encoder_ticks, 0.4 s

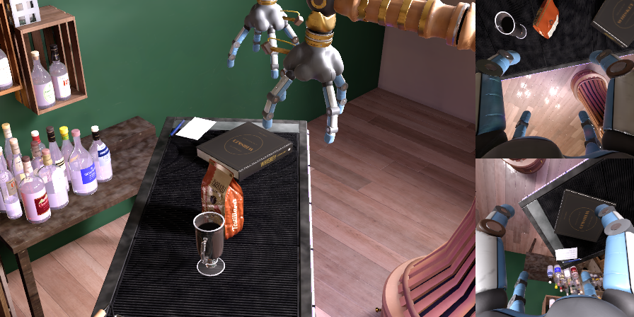R joints 23 93 -83 79 92 -96 41, 777 -49 279, 1 2 -100, 97 26 2, 195, tips 0 -110 179, 109 0 179, 0 109 179, -109 0 179. L joints 69 107 -85 96 -75 87 -31, 688 460 360, 11 -2 -99, 51 -86 8, 178, tips 0 99 179, 99 0 179, 0 -99 179, -99 0 179. Torso joints 491. Camera 790 1696 1023, 4 -84 -54, -100 -4 -1
2308,3108,1109,2948,3091,953,2519,195,0,-110,179,109,0,179,0,109,179,-109,0,179,2836,3263,1085,3146,1199,3037,1699,178,0,99,179,99,0,179,0,-99,179,-99,0,179,491

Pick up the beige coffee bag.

2308,3108,1110,2949,3091,953,2520,195,0,-110,179,109,0,179,0,109,179,-109,0,179,2782,3206,1061,3075,1115,2926,1695,161,0,93,181,81,0,181,0,-81,181,-81,0,181,491
